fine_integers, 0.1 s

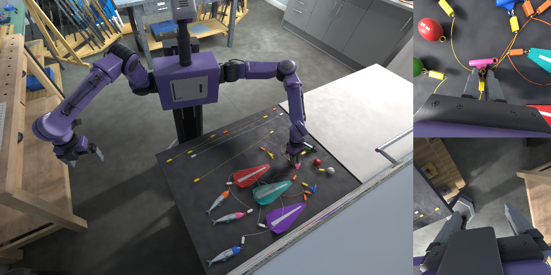R 488 -468 274, 0 0 -100, 0 -100 0, 94. L 565 480 23, 32 12 -94, 35 -94 0, 18. Base. Camera 952 -101 934, -57 14 -81, 23 97 1
48808,-46787,27436,31411,2,0,9400,56526,47996,2321,-29842,-5431,-5241,1773,0,0,0

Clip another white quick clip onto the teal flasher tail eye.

48831,-46795,27403,31414,1,2,9400,56055,48083,4102,-29650,-6067,-5204,1773,-1,0,-4
